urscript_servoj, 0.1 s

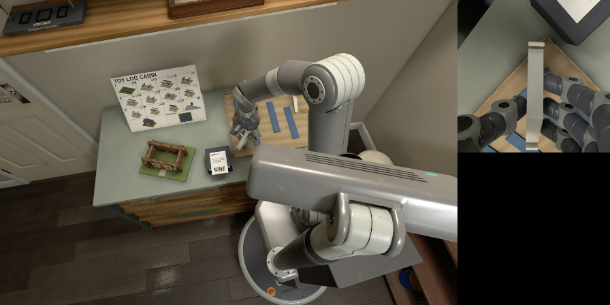R joints 11 21 27 123 -28 47 -19, 483 95 159, -2 -1 -100, 84 55 -2, 12, tips 0 -18 174, 30 17 178, 0 17 178, -30 18 177. Torso joints 783. Base. Camera -70 266 1137, 45 -6 -89, -27 -96 -7
servoj([0.1933, 0.3725, 0.4745, 2.1404, -0.4855, 0.8185, -0.3291])
rq_move(235)
set_thumb([0.000, -0.018, 0.174])
set_index([0.030, 0.017, 0.178])
set_middle([0.000, 0.017, 0.178])
set_ring([-0.030, 0.018, 0.177])
set_torso([0.783])
set_base([0.000, 0.000, 0.0000])

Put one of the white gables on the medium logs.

servoj([0.0796, 0.4254, 0.5026, 2.0692, -0.5253, 0.8514, -0.3020])
rq_move(255)
set_thumb([0.000, -0.004, 0.169])
set_index([0.030, 0.009, 0.175])
set_middle([0.000, 0.008, 0.175])
set_ring([-0.030, 0.011, 0.175])
set_base([0.000, 0.000, 0.0002])
